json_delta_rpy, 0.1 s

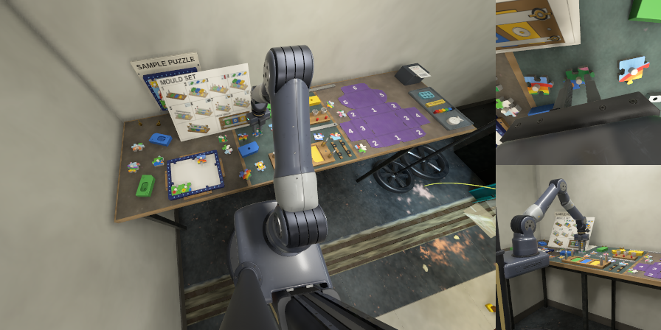R 597 6 31, -1 0 -100, 34 -94 0, 26. Base. Camera 26 144 732, 46 -7 -89, -15 -99 0

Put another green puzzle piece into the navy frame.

{"arm": {"position": {"x": 0.0, "y": -0.1, "z": -1.2}}}
